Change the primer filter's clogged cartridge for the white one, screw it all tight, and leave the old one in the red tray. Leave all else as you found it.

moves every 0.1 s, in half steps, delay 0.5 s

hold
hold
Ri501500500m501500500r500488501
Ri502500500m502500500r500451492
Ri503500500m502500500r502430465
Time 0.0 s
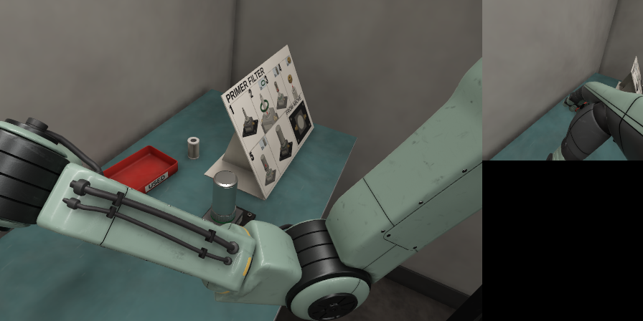C539 R427595330447585506510499599115t519487648i527625649m505626650r484626645e532591306

Rm502500500r503442438
Rr503474446
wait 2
Rr500500498
R500494500
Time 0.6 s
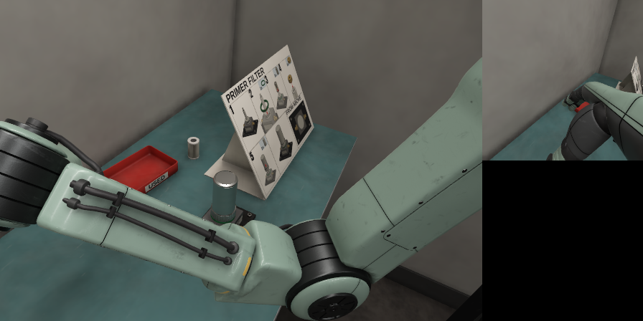C539 R427595330447585506510499599115t519487648i530625649m507626650r484561622e532591306

R500480500e500482500
R500464500e500464500
R500454500e498456500
R502454500e498458500
R500460500e500460500
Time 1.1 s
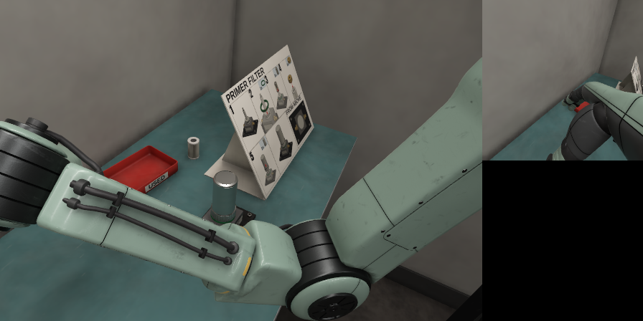C539 R427595330447585506510499599115t519487647i530625649m508626650r486548580e532591306

R500474500e504464501
R500490500
hold
hold
hold
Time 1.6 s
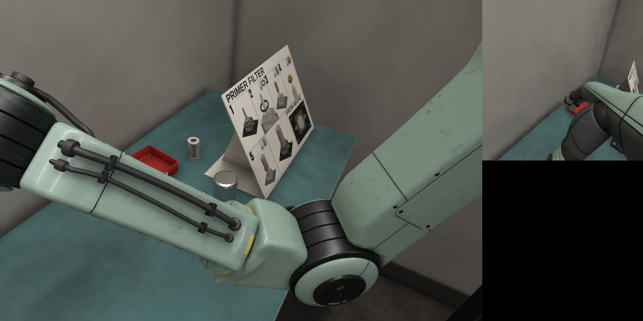C539 R427584330447585506510499599115t519487647i530625649m508626650r486548580e532582306

hold
R516502510t500502501i500495501m500498500
R536508521502502499500t500506501i500492501m500494500
R553512529505502497500t500509501i500490500m500491500
R562512534505502495500t500511501i500490500m500490500
R572516540504502493500t500509501i500490500m500490500
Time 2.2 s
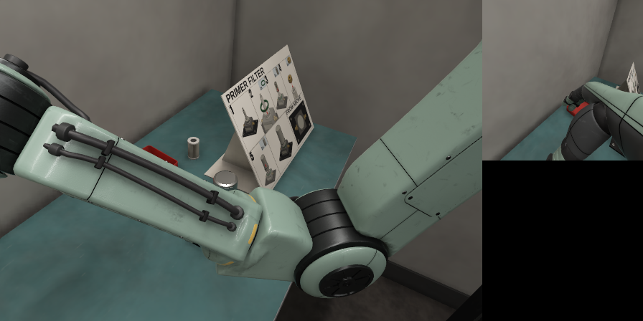C539 R427582330447585506510499599115t519487647i530625649m508626650r486548580e532578306

R579520546504504491500t500506500i500490500m500489500
R581520549503504488500t500503498i500490500m500489500
R583520549501502486500t500502498i500496500m500489500
R583520549500502484500t500506500i500496500m500495500
R583522549500502484500t500509500m500496500
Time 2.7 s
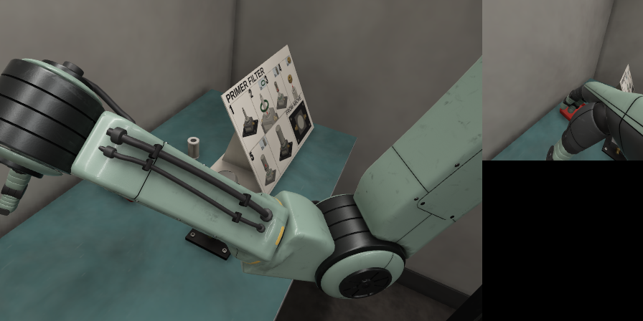C539 R438584337449586509511496599100t520495648i530613650m508616650r486548580e541582308

R582522551498502481500t500505500
R580522551497502481500t500504500
R579524548495502478500t500501500
R579524548494500476500t500506500i500496500m500497500r500500499
R575524547494500476500t500501500i501500500m501500500r500501500
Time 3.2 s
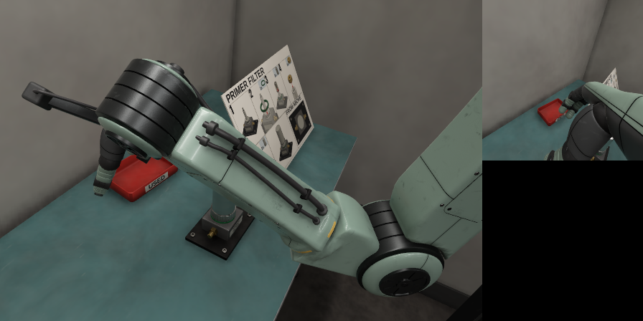C539 R461589350459591511513493599077t520504649i530601650m508600650r486548580e557587312

R570526544493500478500t500502500i500499500m500499500
R561524538493500478500i500502500m500502500
R550524533495500480500i500501500
R535526525496500483500m500501500r500499500
R525524516495500486500
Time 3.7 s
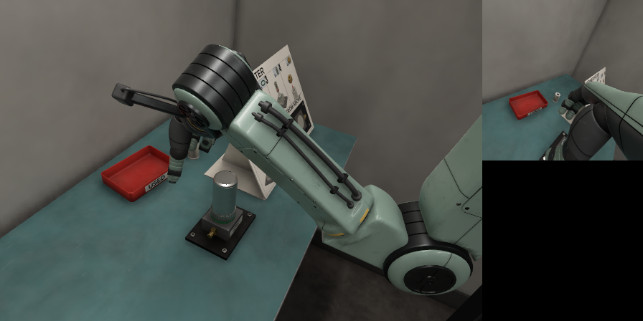C539 R484596364478597507512495599067t520512649i530598650m508598650r486548580e569589315

R514514510
R503506503501502496500
R500500500
R500498500500500500500
hold
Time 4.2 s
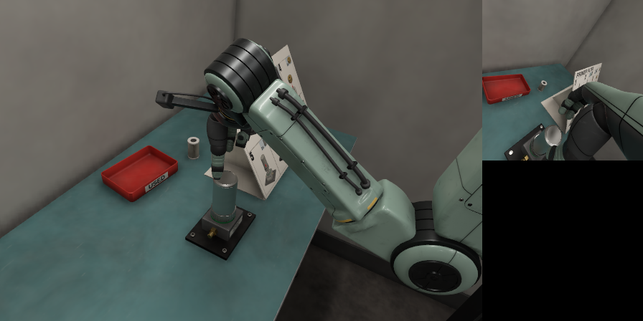C539 R500604374496600501510499599066t520514649i531598650m508599650r486549580e573590316

R500500500
R500504500
R500518502500508500500
R501534506500514500500
R500548508500518500500
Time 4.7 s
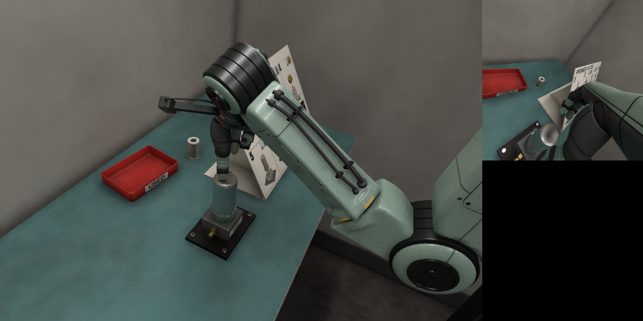C539 R502605376500600500511500599066t520514649i531598650m508599650r486548580e572590316

R501556506502522500500
R499552504502522500500
R500544500500518500500
R500536500500514500500
R500526500500510500500
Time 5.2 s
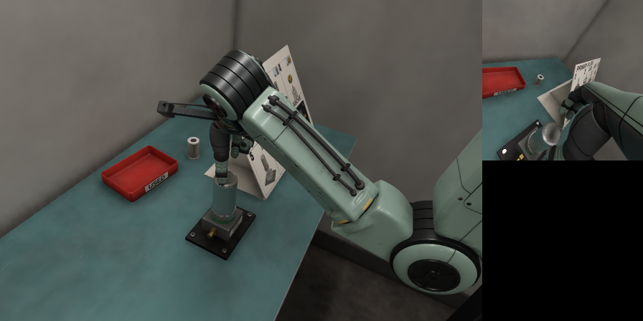C539 R502609376500600500516500599066t520514649i531598650m508599650r486548580e573590316

R500512500
R500504500500502500500
hold
hold
Rt500502500i500498500m500498500
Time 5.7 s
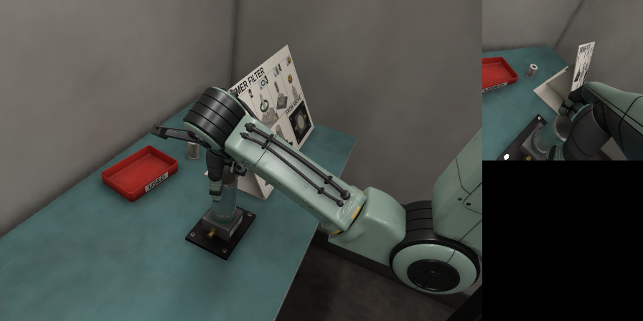C539 R502623377500600500534500594065t520514649i531598650m508599650r486548580e572590316

Rt500505500i500495500m500495500
Rm500495500
Rt500504500i500495500m500495500
Rt500504500i500495500m500495500
Rt500504500i500495500m500495500
Rt499504500i500495500m500495500
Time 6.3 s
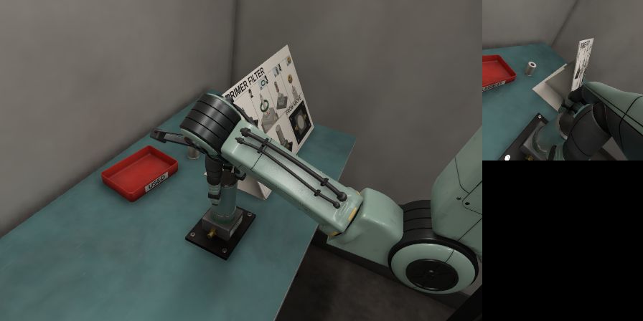C539 R502625377500600500536500593065t520514649i531598650m508598650r486548580e572590316

Rt499504500i500494500m500499500
Rt500504500i500499500
Rt501515497i499493498m500492497r500501498
Rt503531492i498485496m499484495r500500496
Rt504543485i498478494m499478492
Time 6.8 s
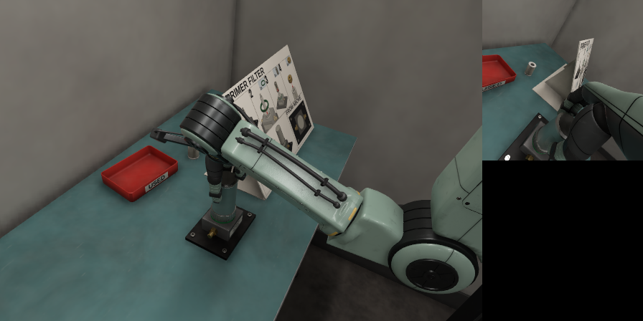C539 R502625377500600500536500593050t520521649i531590650m508590650r486548580e572590316

Rt504541486r500500496
Rt504542485i498477494m500477492r500500497
Ri497477494r500500497
Rr500501497
hold
R500498500500498500500r500501497
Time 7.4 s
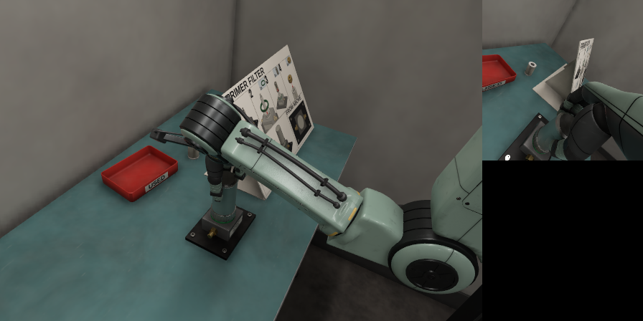C539 R502625377500600500536500593043t520525648i531587650m508588649r486548576e572590316

R500498500500484500500
R500498500500468500500r500501497
R500500500500448500500
R500500500500430502500
R500498500501426502500r500501499
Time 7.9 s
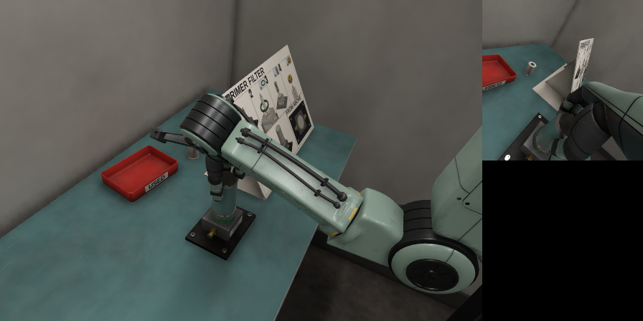C539 R502625377500600500536500593042t520525649i531586650m508588649r486549572e572590316

R500500500501434502500
R500500500502440500500
R500498500502440500500
R500498500500442502500
R500500502500444502500
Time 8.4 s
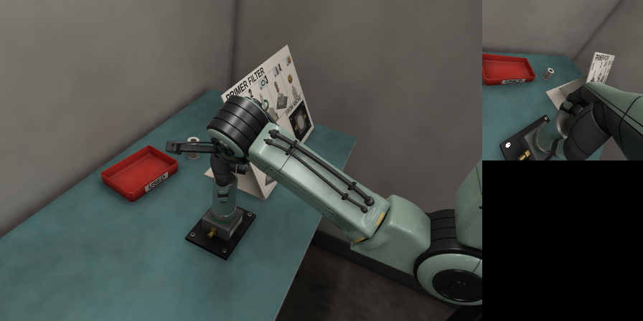C539 R502625377500600499498501600042t520525649i531586650m508587649r486550568e582590312

R500500502502444500500
R500498502502444500500
R500500502500444500500
R500500502500442500500
R500500502500440500500t504544485m499479493
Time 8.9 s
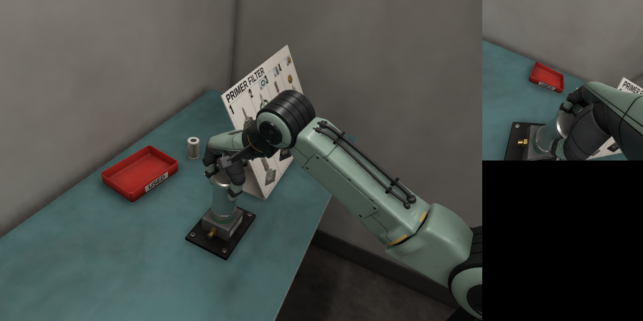C539 R503625377500600500442500581042t520525649i531586650m508587649r486551567e590590305

R500500502500436500500
R500500502498430500500
R500500502498426500500
R500500502500420500500
R498500501500412500500
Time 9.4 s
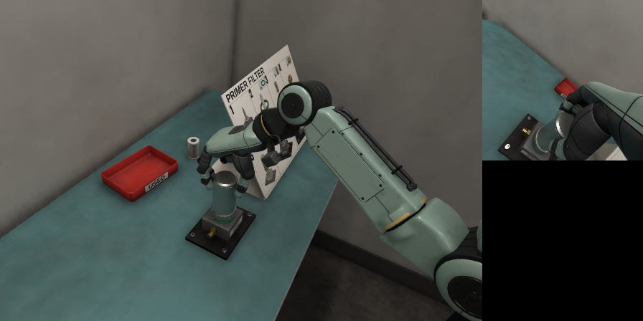C539 R503625377500600501408500539042t520524649i531586650m508587649r486551567e586590306

R497500503499432498500
R497500503497470497500
R500500502498492500500
Rt499544484m500481493
R500500500500500500500
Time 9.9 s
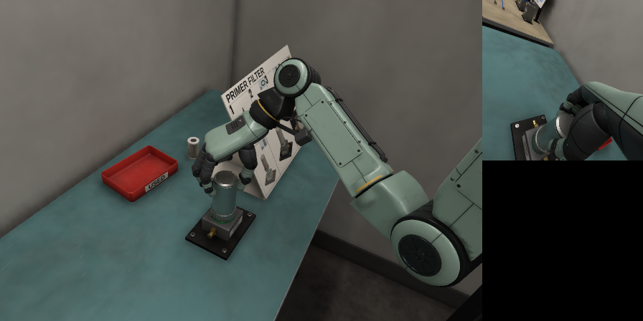C539 R503625377499600501404499471042t522524649i531586650m507586650r486551567e576590320

hold
hold
hold
hold
R498500501499502498500t499525494i498487498m500489497
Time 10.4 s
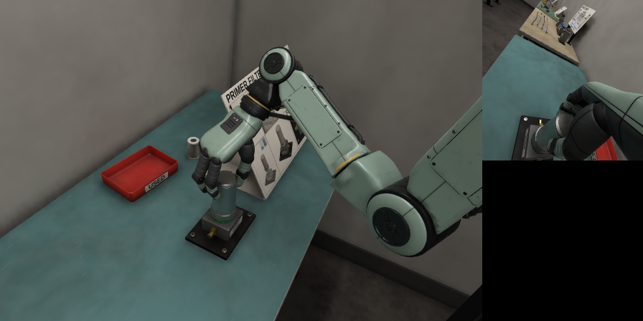C539 R503624377499600501418499443042t523524649i531586650m507586650r486551567e570588329

Rt500502500i500499500m500499500
R498500501498502500500t500499500i500501500m500501500
R500500500500504500500
R500502500500508498500t499501500i500501500m500501500
R500502498499516498500t499500500
R500500498499546498500t500497500i500504500m500504500
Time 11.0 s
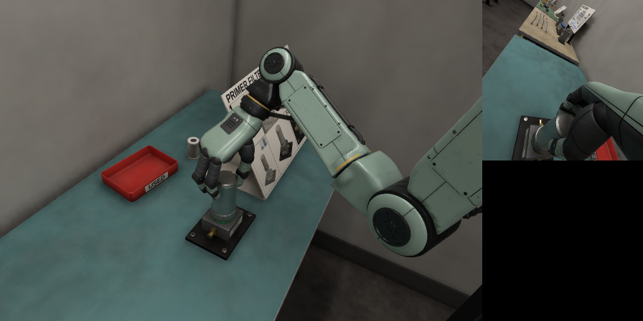C539 R503624377499600500417500444043t522524649i531586650m508587650r486551567e570588329

R500502498500574500500t499496499i499506499m500505499r500498505
R501502496500582500500t498497499r500497508
R503500497500580500500t498500500i500501500m500501500r500497508
R500500498502574500500r500499507
R500500500502568500500
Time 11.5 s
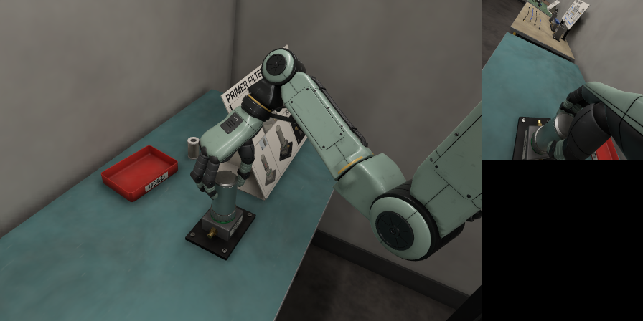C539 R502624378500600500411500454048t521521649i532589650m508589650r486551567e571589327

R500500500502562500500t500501500i500499500
R500502500502560500500
R500502498502558500500r500500501
R500500498502556500500
R500500500500556500500
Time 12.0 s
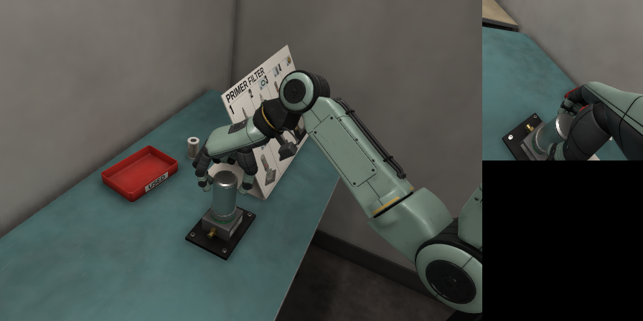C539 R503625377500600499403500526055t520519649i531593650m508593650r486548578e582590310

R500500500500556500500
R500502500500556498500
R498502500500558498500
R498500500500562500500
R500500500500566500500
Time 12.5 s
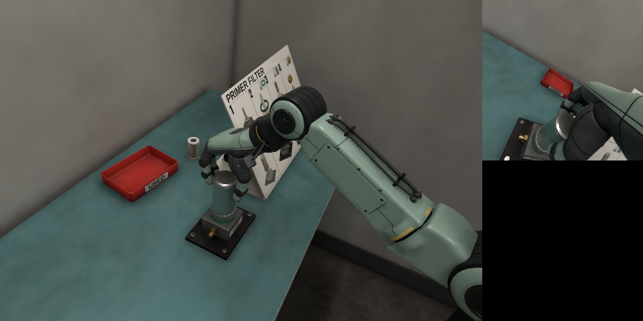C539 R503625377499600500432500573054t520519649i531593650m508593650r486548580e590590304

R498500500499570498500
R498500500499576498500
R498500500499570498500
R498500500499540498500
R500500500
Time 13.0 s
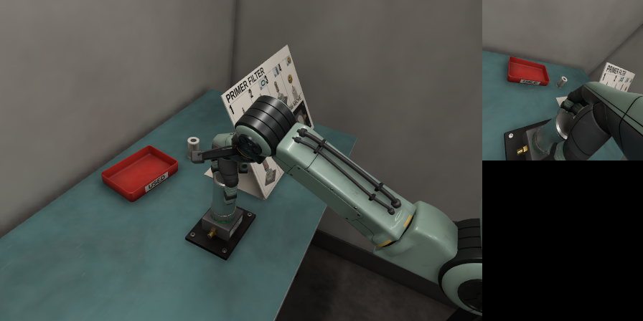C539 R503625377499600500483500599054t520519649i531593650m508593650r486548580e587590309

hold
R502500500500500500500
hold
hold
hold
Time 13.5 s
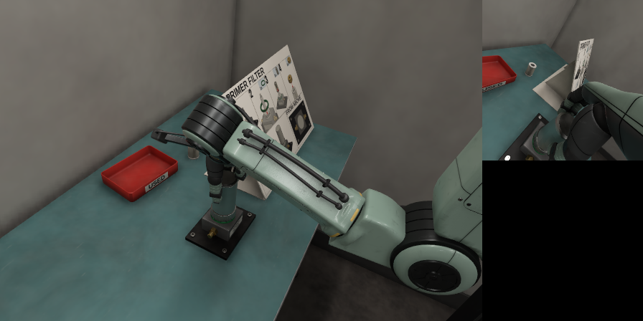C539 R502625377500600501536500593054t520519649i531593650m508593650r486548580e573590315

R500500498m500499500
R500500498500498500500t500504500i500496500m500496500
R500500500500496500500t500505500i500495500m500495500
R500500500i500495500m500495500
R500500500500496500500t499499500i500495500m501500500
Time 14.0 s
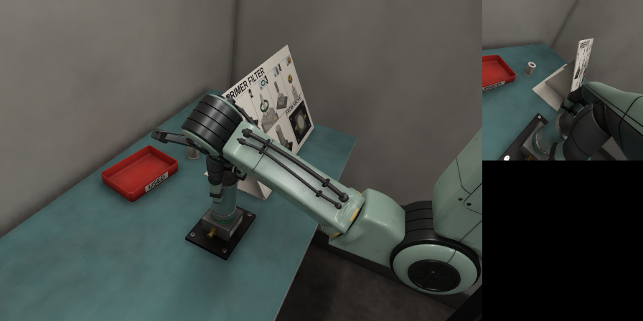C539 R503625377500600501536500593054t520519649i531593650m508593650r486548580e573590316

R500500500500490500500t500515498i499493499m500493498r500501498
R500500500500462500500t502532492i498486497m500485495r500500496
R500500498500432500500t504544485i497480494m499479492
R502498499500424502500m499480493r500500496
R502498500500428502500t504543485i498478494m499478492r500500497
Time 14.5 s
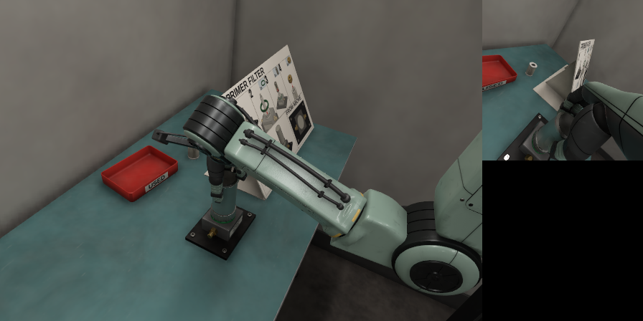C539 R503625377500600501534500594047t520522649i531589650m508589650r486548580e573590315

R502498500502432500500r500500497
R500498500501438502500t502543485r500501497
R500498502500442502500
R500498502500444502500r500501497
R500498500501444502500
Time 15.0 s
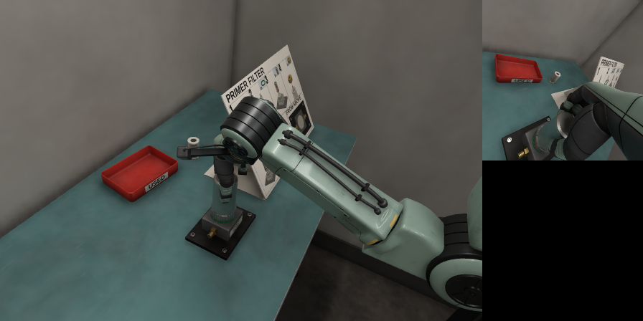C539 R503625377500600500485500599043t521525648i531587650m507587649r486548575e584590311

R500498500502444500500t501543485r500501497
R500498502500444500500
R500498502500444500500
R500498502500442500500r500501499
R500500502500440500500
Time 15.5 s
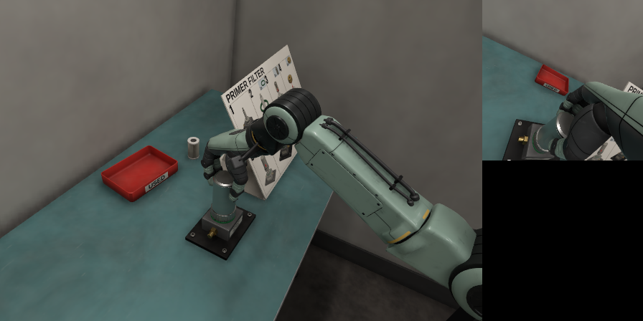C539 R503625377500600500433500574042t521525649i532587650m507587649r486550570e590590305

R500500502500434500500
R498500501498426500500
R498500501498422500500
R498500501498414500500
R498498500498418500500
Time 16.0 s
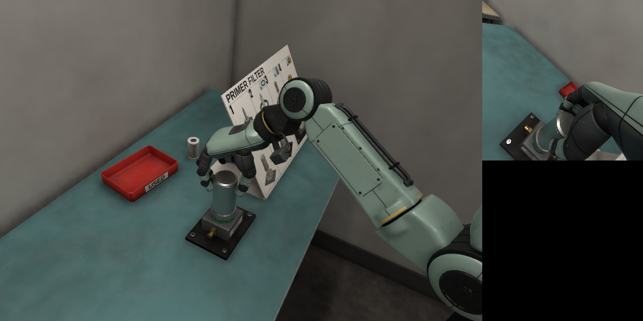C539 R503625377500600500404500528042t521525649i532586650m507587649r486551567e585590307

R498498500498452500500
R498498500498484500500
hold
hold
Rt500531491i498485496m501485495
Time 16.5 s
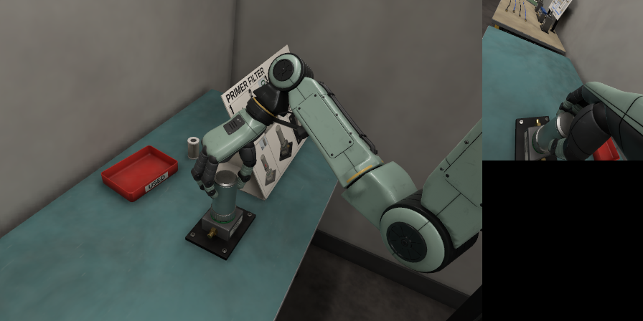C539 R503625377499600500411500455042t521525649i532586650m507587649r486551567e574589323

R498500500500502500500t500509498i499496499m500495499
R498500500500504500500t500499500i500501500m499500500
R498500500500504498500m499501500
R498500500500506498500i500501500m500501500
R500500500498516500500t500501500i500501500m500501500
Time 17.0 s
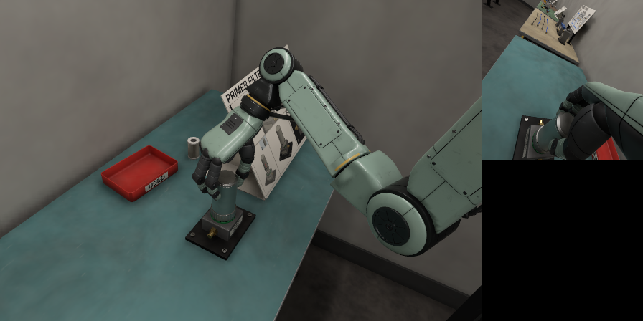C539 R503625377499600500418499443042t521525649i532586650m507587649r486551567e570588329

R500500500498546500500t500499500i500504500m500503500
R500500498500576500500t500496500i499506500m500505500r500499504
R501500496502584500500t499496500m501504500r500499506
R501500496502580500500t499499500i499501500m501502500r500499507
R500500498500572500500t499501500m501499500r500499507
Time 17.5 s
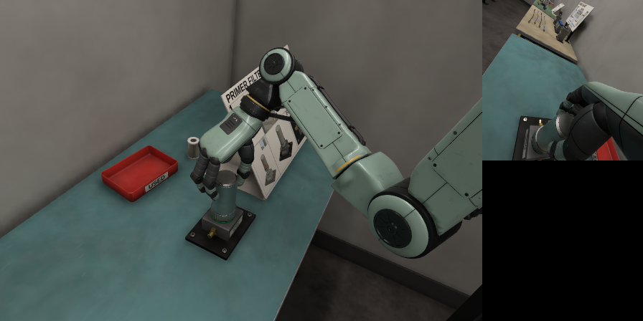C539 R503625377500600500415500447048t521521649i532588650m507589650r486551567e571588328

R500500500500566500500r500499506
R500500500502562500500t500501500i500499500r500499504
R500500500502560500500t500501500
R500500498502558500500
R500500498502556500500
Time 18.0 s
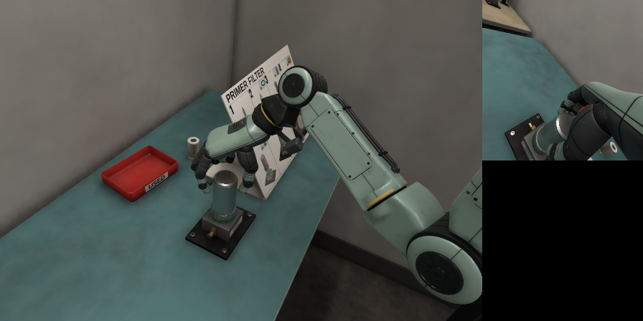C539 R503625377500600499401500513056t520518649i531594650m508593650r486550574e580590313

R500502500500556500500
R500502500500556498500
R500500500500556498500
R498500500500558500500
R498500500500562500500
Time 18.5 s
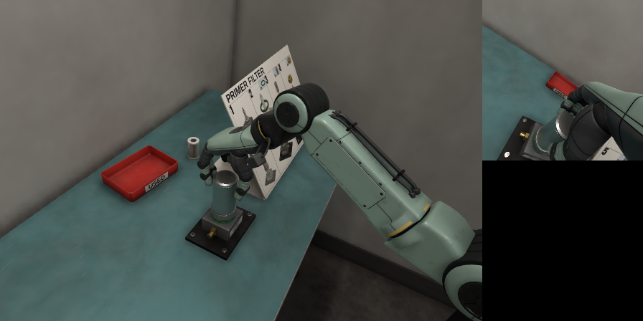C539 R503624377500600499424500565053t520519649i531592650m508592650r486549579e589590305

R500500500500566498500
R500500500500570498500
R498500500499576498500
R498500500499570498500
R498500500499540498500
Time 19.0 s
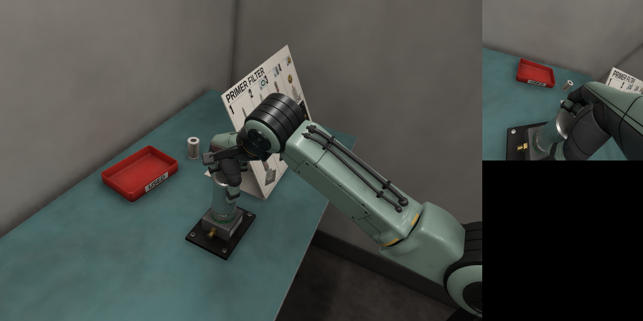C539 R503625377499600500471500596053t520520649i531592650m508592650r486549579e589590307

hold
hold
hold
hold
Rt500503500i500498500m500498500
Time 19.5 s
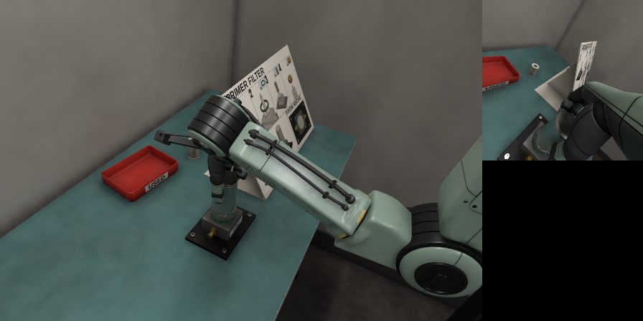C539 R503625377499600501534500594053t520520649i531592650m508592650r486549579e575590315

R500500500500498500500t500505500i500496500m500495500
R500500500t500505500i500496500m500495500
R500500500500498500500t500505500i500496500m500499500
R500500500500496500500t500499500i500496500m500501500
R500500500500488500500t501515497i499494499m500492498r500500499
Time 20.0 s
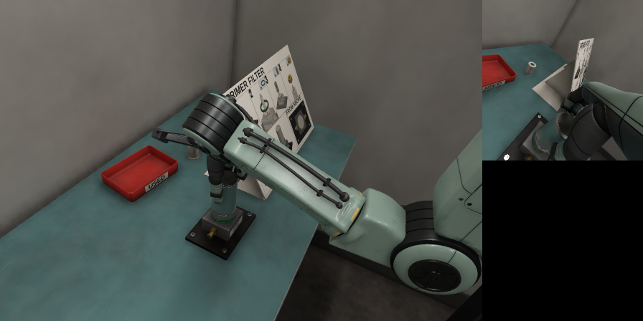C539 R503625377500600500536500593053t520520649i531592650m508592650r486549579e573590316

R500500500500460500500t502532491i498486497m500484495r500500496
R500500500500432500500t504544485i498480495m499478493
R502500500500426502500t504543485i498480495m499479492r500500497
R502498500500430502500t504543485i498479495m499478492r500500497
R500498502501434502500t503543485r500500497
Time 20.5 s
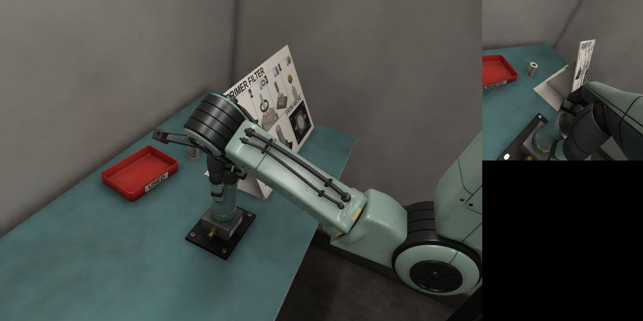C539 R503625377500600500533500595047t520522649i531588650m508590650r486549579e573590315

R500500502501438502500r500501497
R500500500500442502500r500501497
R500500502500444500500
R500500502500444500500r500501497
R500500502500444502500
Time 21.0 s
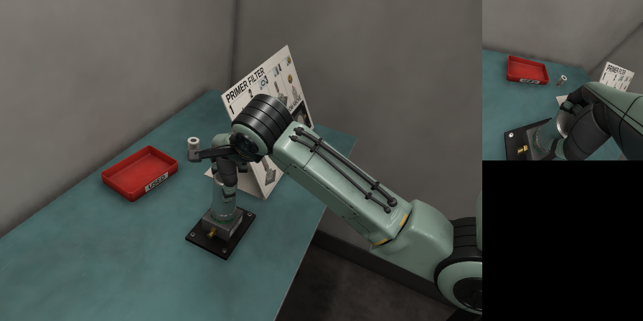C539 R503625377501600499472501596043t521525649i531587650m507587649r486549574e586590309

R500500502500444502500
R500500502500444500500r500501499
R500500502500440500500
R500500502500438500500
R498500501500432500500
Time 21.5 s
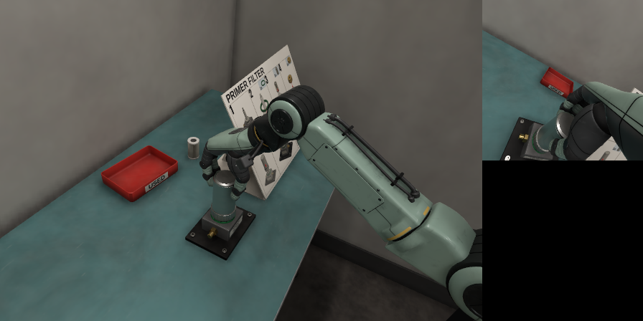C539 R503625377500600500425501567042t520525649i531587650m507587649r486550569e590590305

R498500501498426500500
R498500501498420500500
R498500501498414500500
R498500501498420500500
R498500501498454500500
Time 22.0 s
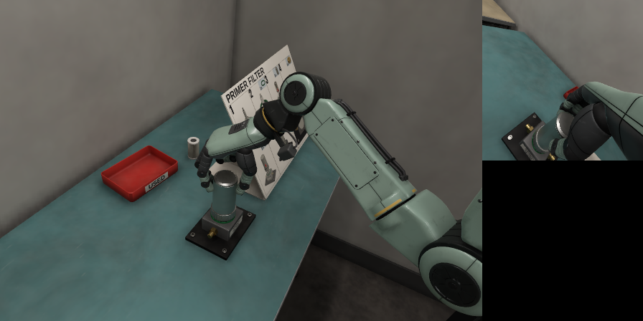C539 R503625377500600501401500515042t520525649i531587650m507587649r486551568e583590309

R498500500498486500500
hold
R498500500t501543484i497479494m501479493
Rt500529492i498486497m501486496
Rt500507499i500497499m500496499
